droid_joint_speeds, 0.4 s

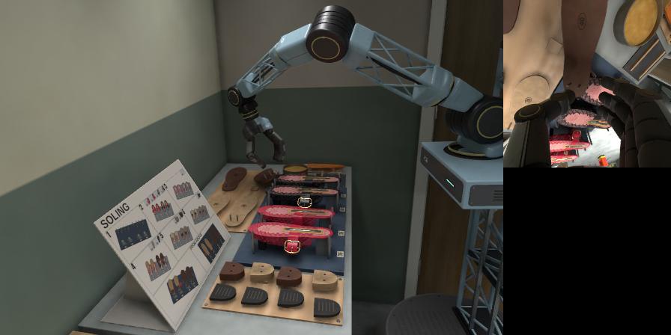R joints -9 56 -49 83 31 77 112, 694 -251 137, -34 4 -94, -86 -41 30, 42, tips 0 -33 176, 30 32 178, 0 31 178, -30 31 178. Torso joints 489. Camera 592 1146 604, 12 -94 -33, -99 -10 -6

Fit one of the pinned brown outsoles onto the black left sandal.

[0.17, 0.30, 0.06, -0.58, -0.02, 0.56, 0.34, 0.73, 0.000, 0.000, 0.000, 0.000, 0.000, 0.000, 0.000, 0.000, 0.000, 0.000, 0.000, 0.000, 0.001]
